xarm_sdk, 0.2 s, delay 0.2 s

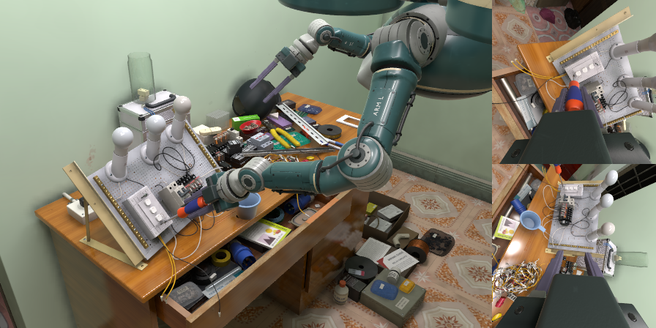R 439 96 431, 43 57 -69, 75 19 63, 42. L 346 457 274, 75 13 -65, 66 -27 70, 25. Camera -317 1025 909, 56 -65 -51, -75 -66 0
right.set_servo_cartesian([439.0, 96.2, 431.1, 137.8, -20.5, 121.7])
right.set_gripper_position(451)
left.set_servo_cartesian([346.5, 456.9, 274.2, 132.9, -16.6, 84.8])
left.set_gripper_position(268)

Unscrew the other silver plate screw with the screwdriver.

right.set_servo_cartesian([439.3, 96.2, 431.1, 137.8, -20.5, 121.8])
left.set_servo_cartesian([346.7, 455.5, 272.6, 135.0, 25.3, 124.2])
left.set_gripper_position(0)
